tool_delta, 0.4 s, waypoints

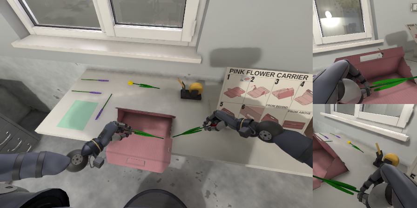R 227 525 308, -51 86 5, -29 -22 93, 0, tips 17 37 124, 16 53 126, 6 45 65, -10 42 58, -21 41 53. L -123 538 288, 65 68 34, -12 54 -83, 0, tips 15 -40 124, 16 -55 125, 7 -45 65, -10 -43 57, -22 -41 52. Base. Head 8 50. Camera 1365, 0 77 64, 100 0 0

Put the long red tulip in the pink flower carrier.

R500500500500500500501t501505499i501494498m500500500r500500500l501500500 L482486547502501506500t501494498i501506498m500500500r500500500l500499499 B500500500
